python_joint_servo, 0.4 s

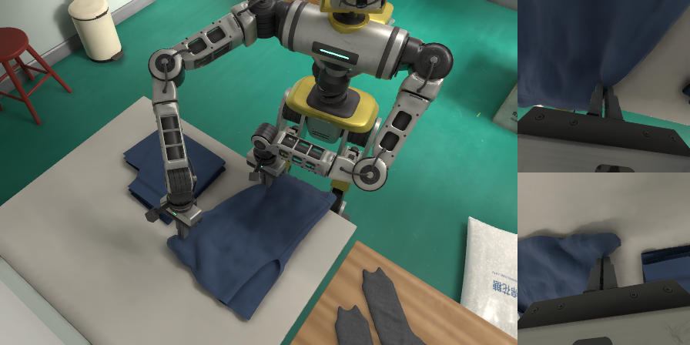R joints 79 35 -110 72 -99 52 55, 556 -228 47, 22 3 -97, -20 -98 -7, 3. L joints 50 -3 -88 90 -131 97 80, 290 -87 41, 2 7 -100, -19 -98 -7, 6. Torso joints 464. Base. Camera 904 156 1052, -52 -23 -82, -43 90 2
right.servo_j([1.383, 0.614, -1.918, 1.261, -1.735, 0.905, 0.965])
right.gripper.move(0.003)
left.servo_j([0.865, -0.054, -1.540, 1.566, -2.295, 1.697, 1.395])
left.gripper.move(0.006)
torso.move(0.464)
base.move(0.000, 0.000, 0.000)

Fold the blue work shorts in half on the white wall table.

right.servo_j([1.458, 0.622, -1.901, 1.336, -1.736, 0.979, 1.013])
right.gripper.move(0.000)
left.servo_j([0.921, -0.019, -1.514, 1.661, -2.229, 1.756, 1.429])
torso.move(0.463)
